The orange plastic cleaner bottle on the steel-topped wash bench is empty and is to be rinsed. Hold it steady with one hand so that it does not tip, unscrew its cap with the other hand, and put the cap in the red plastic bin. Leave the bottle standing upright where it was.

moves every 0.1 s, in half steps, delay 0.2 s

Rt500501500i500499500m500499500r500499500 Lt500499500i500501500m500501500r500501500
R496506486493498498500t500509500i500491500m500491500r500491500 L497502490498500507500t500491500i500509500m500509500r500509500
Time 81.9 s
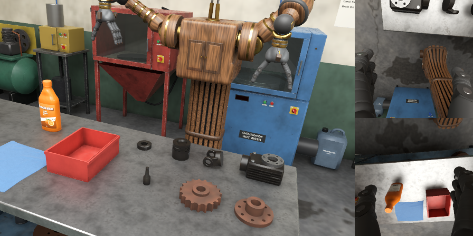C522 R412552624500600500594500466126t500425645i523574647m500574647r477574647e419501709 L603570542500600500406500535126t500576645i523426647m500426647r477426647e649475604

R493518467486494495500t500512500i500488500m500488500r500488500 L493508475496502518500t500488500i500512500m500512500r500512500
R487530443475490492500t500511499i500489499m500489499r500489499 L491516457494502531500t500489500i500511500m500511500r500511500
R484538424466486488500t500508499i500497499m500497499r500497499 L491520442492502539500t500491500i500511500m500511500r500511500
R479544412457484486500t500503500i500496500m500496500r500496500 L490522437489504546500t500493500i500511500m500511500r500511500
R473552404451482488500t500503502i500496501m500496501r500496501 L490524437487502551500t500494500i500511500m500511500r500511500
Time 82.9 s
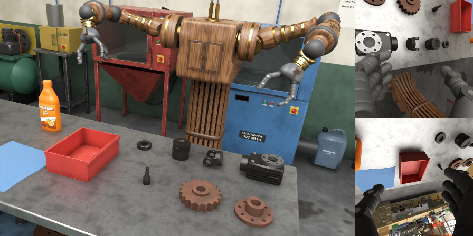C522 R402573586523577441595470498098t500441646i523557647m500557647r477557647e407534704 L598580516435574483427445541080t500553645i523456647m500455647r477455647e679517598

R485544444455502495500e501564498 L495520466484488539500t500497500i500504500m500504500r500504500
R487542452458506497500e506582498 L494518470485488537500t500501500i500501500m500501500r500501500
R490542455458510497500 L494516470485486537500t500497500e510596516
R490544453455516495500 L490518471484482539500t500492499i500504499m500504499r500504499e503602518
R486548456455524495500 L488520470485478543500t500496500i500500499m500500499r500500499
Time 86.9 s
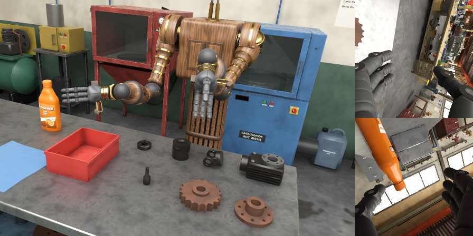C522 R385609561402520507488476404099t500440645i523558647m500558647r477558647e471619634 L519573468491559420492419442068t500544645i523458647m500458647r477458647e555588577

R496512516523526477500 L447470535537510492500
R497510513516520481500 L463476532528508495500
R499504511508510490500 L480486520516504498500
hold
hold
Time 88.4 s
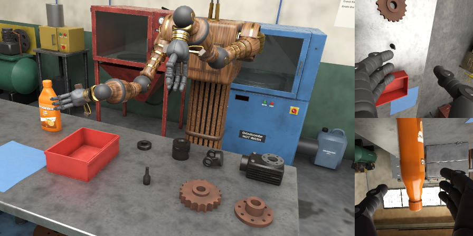C522 R369619571412534534464500407087t500445645i523550647m500550647r477550647e457608628 L496562487490592461469460414068t500544645i523458647m500458647r477458647e547550569

R442526524t500504500i500495500m500495500r500495500 L482468567529512490500
R457518516t500504500i500495500m500495500r500495500 L491472554523508492500
R470512512t500504500i500495500m500495500r500495500 L496480540517506493500
R483508507t500505500i500495500m500495500r500495500 L500488523510504497500
Rt500505500i500495500m500495500r500495500
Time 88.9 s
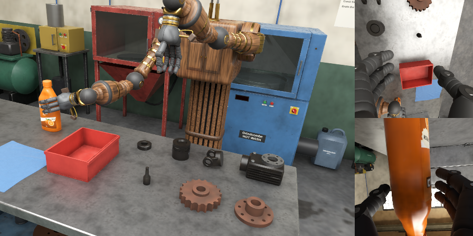C522 R354626576412534534464500407075t500450645i523543647m500543647r477543647e449605631 L491554504495599485457485411068t500544645i523458647m500458647r477458647e545531572

Rt500505500i500495500m500495500r500495500
Rt500504500i500495500m500495500r500495500
Rt500505500i500495500m500495500r500495500
Rt500505500i500495500m500495500r500495500 L501498502
Rt500505500i500495500m500495500r500495500
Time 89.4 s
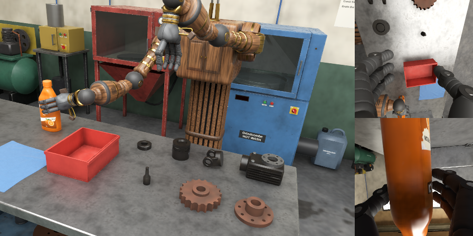C522 R353627577412534533464500407062t500456645i523536647m500536647r477536647e448605631 L491554505495599487456486411068t500544645i523458647m500458647r477458647e546531572

Rt500500501i500495500m500495500r500495500
Rt500501500i500499500m500499500r500499500
Rt500510499i500497499m500497499r500497499
Rt500522496i500492498m500492498r500492498
Rt500531493i500486497m500487497r500487497
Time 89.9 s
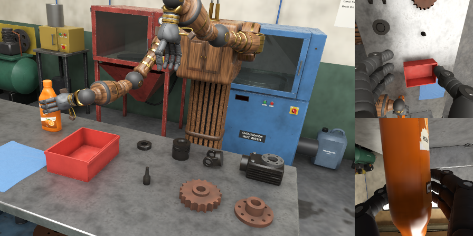C522 R353627577412534533464500407057t500457645i523533647m500533647r477532647e448605631 L491553505495599487456486411068t500544645i523458647m500458647r477458647e545531572

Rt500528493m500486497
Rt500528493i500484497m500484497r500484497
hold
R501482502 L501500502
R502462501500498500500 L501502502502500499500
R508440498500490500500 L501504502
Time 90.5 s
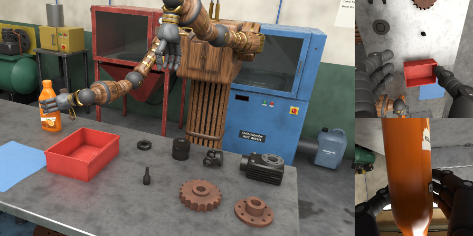C522 R353627577412534533464500407053t500461645i523532646m500532646r477531646e448605631 L491553505495599487456486411068t500544645i523458647m500458647r477458647e545532572

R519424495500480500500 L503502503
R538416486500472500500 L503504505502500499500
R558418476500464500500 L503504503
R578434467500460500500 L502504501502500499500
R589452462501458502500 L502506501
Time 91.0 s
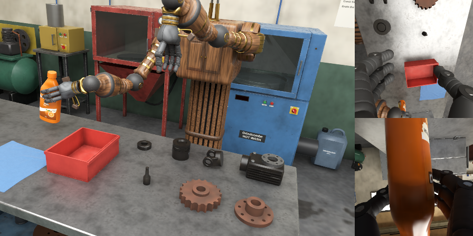C522 R359609574408535517482500402052t500461645i523532646m500531646r477530646e450612639 L491555506496599489456488411068t500544645i523458647m500458647r477458647e545531572

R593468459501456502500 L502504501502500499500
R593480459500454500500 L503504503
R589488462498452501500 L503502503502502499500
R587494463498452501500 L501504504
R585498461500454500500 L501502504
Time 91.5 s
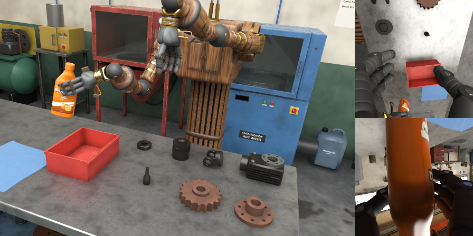C522 R384599562409535478524500403052t500461645i523532646m500531646r477530646e462622647 L491557506496599490456490411068t500544645i523458647m500458647r477458647e546531571

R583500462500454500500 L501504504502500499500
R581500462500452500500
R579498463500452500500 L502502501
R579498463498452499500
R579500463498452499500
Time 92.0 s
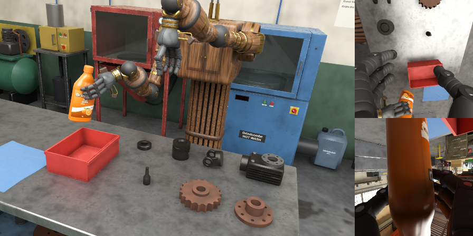C522 R407598551428535440564501423052t500461645i523532646m500531646r477530646e471627654 L492558506497600492455491411068t500544645i523458647m500458647r477458647e546532571

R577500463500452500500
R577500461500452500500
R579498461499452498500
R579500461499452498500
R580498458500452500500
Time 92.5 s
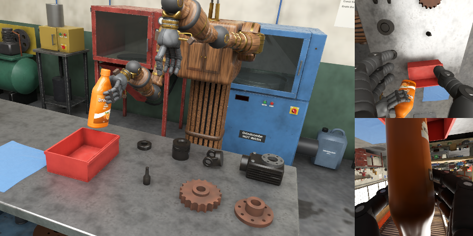C522 R429598540461534415591501458052t500461645i523532646m500531646r477530646e473629656 L492558507497600492455491411068t500544645i523458647m500458647r477458647e545533571

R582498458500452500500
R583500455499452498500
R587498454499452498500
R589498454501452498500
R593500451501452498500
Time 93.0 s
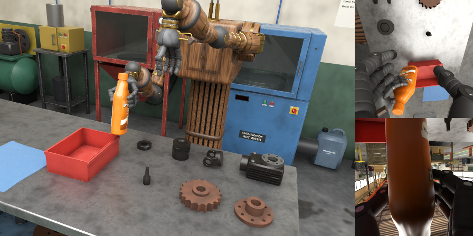C522 R453598529502534406600501502052t500461645i523532646m500531646r477530646e475627649 L492558507497600492455491411068t500544645i523458647m500458647r477458647e545533571

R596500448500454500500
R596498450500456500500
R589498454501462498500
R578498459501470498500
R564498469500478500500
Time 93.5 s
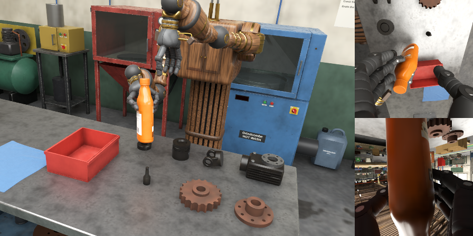C522 R479598515540534415590501543052t500461645i523532646m500531646r477530646e483620633 L492558506497600492455491411068t500544645i523458647m500458647r477458647e545533571

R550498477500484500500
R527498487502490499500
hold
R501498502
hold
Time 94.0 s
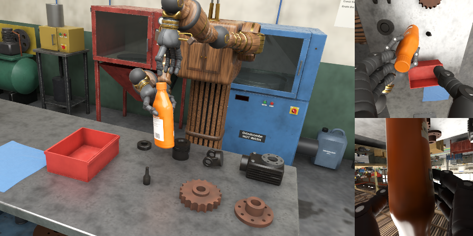C522 R493599508554535423582500557052t500461645i523532646m500531646r477530646e487616626 L492558506497600492455491411068t500544645i523458647m500458647r477458647e545533571

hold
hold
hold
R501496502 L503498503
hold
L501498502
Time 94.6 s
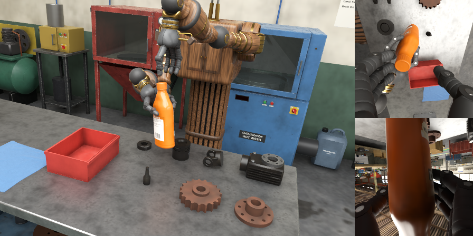C522 R493598509554535423582500557052t500461645i523532646m500531646r477530646e487616626 L492558507497600492455491411068t500544645i523458647m500458647r477458647e545533571

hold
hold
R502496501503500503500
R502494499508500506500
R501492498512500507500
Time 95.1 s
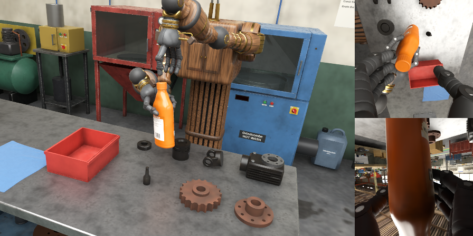C522 R493598509553536423582500557052t500461645i523532646m500531646r477530646e487616626 L492558507497600492455491411068t500544645i523458647m500458647r477458647e545533571

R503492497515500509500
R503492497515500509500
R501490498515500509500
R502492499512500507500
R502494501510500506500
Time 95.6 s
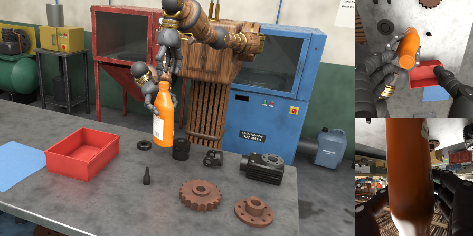C522 R493597508550550429582499557052t500461645i523532646m500531646r477530646e488611620 L492558507497600492455491411068t500544645i523458647m500458647r477458647e545533571

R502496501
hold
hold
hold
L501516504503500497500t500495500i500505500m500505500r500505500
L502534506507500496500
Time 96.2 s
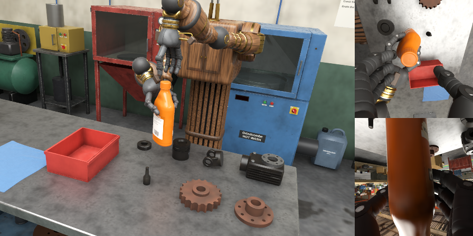C522 R494597508549554431582498557052t500461645i523532646m500531646r477530646e489609618 L492558507497600492455491411068t500544645i523458647m500458647r477458647e545533571

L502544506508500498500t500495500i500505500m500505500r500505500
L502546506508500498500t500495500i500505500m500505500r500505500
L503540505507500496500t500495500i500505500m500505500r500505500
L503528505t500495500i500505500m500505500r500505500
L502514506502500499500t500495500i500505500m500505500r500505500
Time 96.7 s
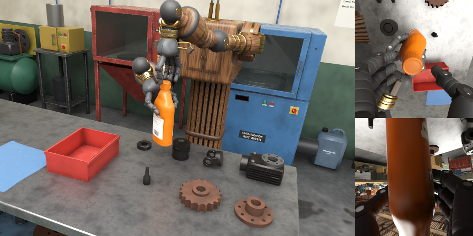C522 R494597507549554431582498557052t500461645i523532646m500531646r477530646e489609618 L492568508499600498455498411056t500538645i523464647m500464647r477464647e545537571

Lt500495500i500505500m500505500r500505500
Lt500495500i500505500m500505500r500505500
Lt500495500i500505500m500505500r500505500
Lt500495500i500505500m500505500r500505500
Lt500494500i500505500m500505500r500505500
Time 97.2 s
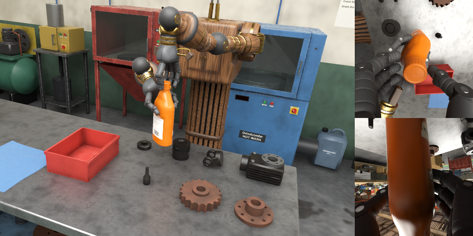C522 R494597508549554431582498557052t500461645i523532646m500531646r477530646e489609618 L492571509500600500455500411043t500532645i523471647m500471647r477471647e545539571

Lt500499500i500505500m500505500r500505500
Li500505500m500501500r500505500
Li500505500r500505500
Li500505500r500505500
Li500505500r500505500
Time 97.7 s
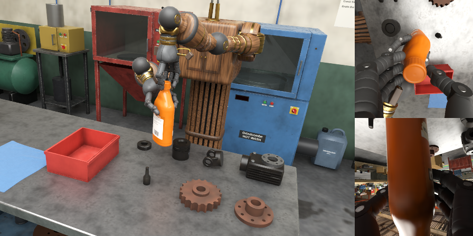C522 R494597508549554431582499557052t500461645i523532647m500531646r477530646e489609618 L492571509500600500455500411037t500530645i523479647m500475647r477479647e545539571

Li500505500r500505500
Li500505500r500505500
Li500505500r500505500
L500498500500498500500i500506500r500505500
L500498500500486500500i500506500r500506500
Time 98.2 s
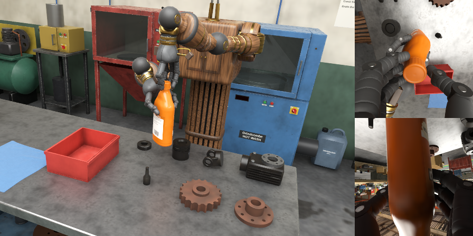C522 R494597508549554431582498557052t500461645i523532647m500531646r477530646e489609618 L492571509500600500455500411037t500530645i523486647m500475647r477486647e545539571

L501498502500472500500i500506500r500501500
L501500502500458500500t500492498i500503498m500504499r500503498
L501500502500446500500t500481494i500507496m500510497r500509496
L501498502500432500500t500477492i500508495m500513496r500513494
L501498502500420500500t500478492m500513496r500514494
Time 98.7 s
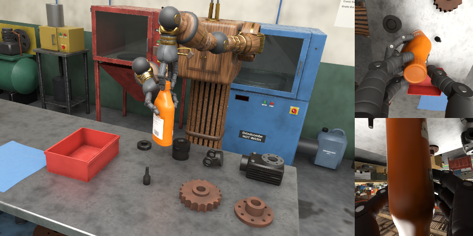C522 R494597508549554431582498557052t500461645i523532647m500531646r477530646e489609618 L492571508500600500479500402036t500528645i523492646m500475647r477488647e545539571

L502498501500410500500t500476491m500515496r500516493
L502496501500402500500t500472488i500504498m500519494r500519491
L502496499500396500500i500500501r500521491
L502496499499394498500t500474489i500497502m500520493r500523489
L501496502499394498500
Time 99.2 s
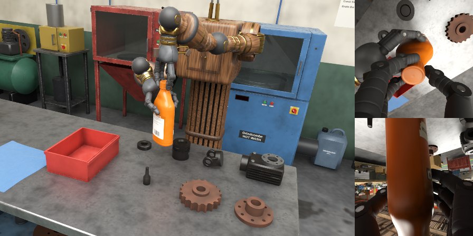C522 R494596508550554432581498558052t500461645i523531646m500531646r477530646e488609617 L492571508500600501556501417032t500525644i523500642m500475647r477486647e545539571

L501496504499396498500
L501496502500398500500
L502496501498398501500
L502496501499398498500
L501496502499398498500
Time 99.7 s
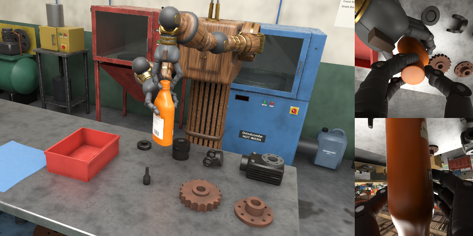C522 R494596508549554431582498557052t500461645i523532646m500531646r477530646e489609618 L492571508499600500600501501032t500525644i523499644m500474647r477487647e545540571

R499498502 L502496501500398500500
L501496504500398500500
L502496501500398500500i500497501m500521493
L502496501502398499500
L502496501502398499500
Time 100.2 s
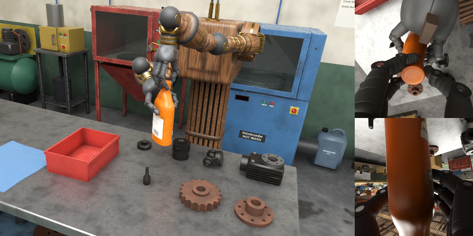C522 R494596508549554431582498557052t500461645i523532646m500531646r477530647e489609618 L492571508500600500555501583032t500524644i523499643m500474647r477487647e545540571

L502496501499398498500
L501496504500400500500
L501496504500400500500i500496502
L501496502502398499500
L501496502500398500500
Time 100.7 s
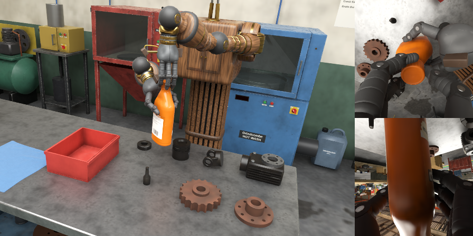C522 R494596508548554431582499557052t500462645i523532646m500531647r477530647e489609618 L492571508500600500463500593032t500524644i523499643m500474647r477487647e545539571

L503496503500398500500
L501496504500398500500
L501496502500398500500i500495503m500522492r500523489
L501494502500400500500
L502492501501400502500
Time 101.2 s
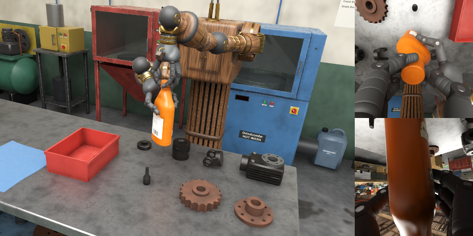C522 R494596508548554431582499557052t500462644i523532647m500531647r477531647e489609618 L492571508500600500402500521032t500524644i523498644m500474647r477487647e545538571

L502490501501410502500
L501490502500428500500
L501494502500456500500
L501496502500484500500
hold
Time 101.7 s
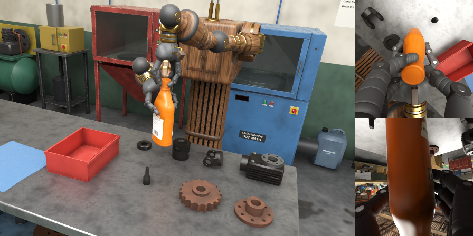C522 R494597508548554431582499557052t500462644i523532647m500531647r477530647e489609618 L493569508500600500417500444032t500524644i523498644m500474647r477487647e545537571

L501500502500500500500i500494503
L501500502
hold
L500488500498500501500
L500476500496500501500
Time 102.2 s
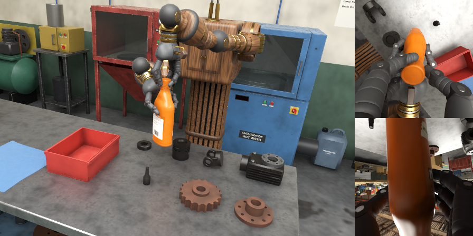C522 R494597508549554431582499557052t500462644i523532647m500531647r477530647e489609618 L492569508500600500419500441032t500524644i523498645m500474647r477487647e545537571

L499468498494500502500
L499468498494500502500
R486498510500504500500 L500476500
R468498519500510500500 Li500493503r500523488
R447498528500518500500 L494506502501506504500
